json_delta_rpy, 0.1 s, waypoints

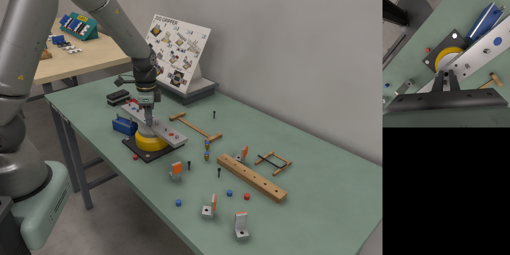R 338 -304 915, -1 0 -100, 100 8 -1, 13. Base. Camera -528 -466 1433, 85 2 -53, 2 -100 0

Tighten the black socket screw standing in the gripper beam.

{"arm": {"position": {"x": 0.1, "y": 0.0, "z": -0.4}, "rotation": {"roll": 0.1, "pitch": -0.1, "yaw": 12.7}}, "base": {"forward": 0.2, "left": 0.0, "turn_left": 0.0}}
